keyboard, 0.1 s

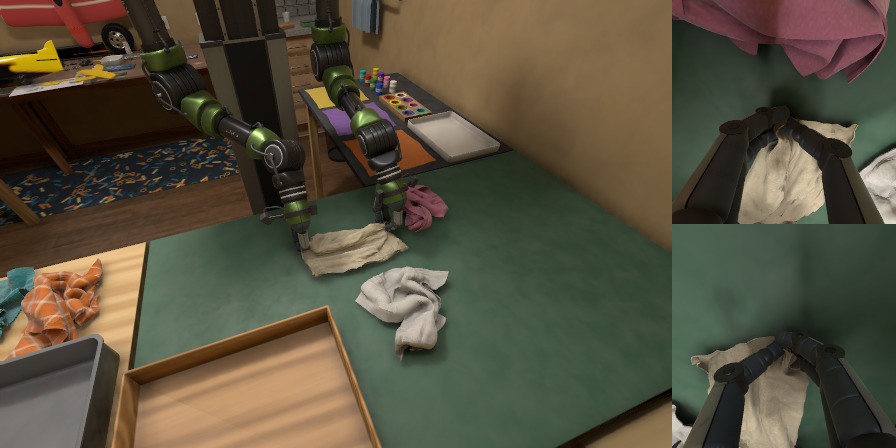R -107 583 520, 0 100 0, -32 0 95, 0, tips 0 -6 145, 12 -1 145, -12 6 147. L 117 583 584, 0 100 -1, 50 0 -87, 0, tips 0 4 145, 12 -3 146, -12 -7 148. Base. Camera 600, -3 70 72, 100 4 0

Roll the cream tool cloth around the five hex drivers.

R> r3 L> r2
